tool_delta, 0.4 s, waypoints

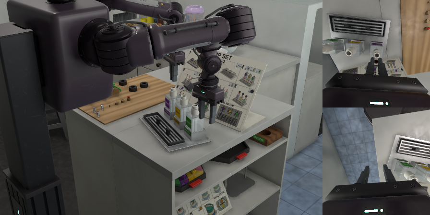R 155 624 1217, 0 100 0, -63 0 77, 40. L 45 590 1530, 0 100 0, -41 0 91, 10. Base. Camera 783, -1 43 90, 100 1 0

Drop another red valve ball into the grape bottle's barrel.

R500500500501500500500 L501501500500500500490 B500500500
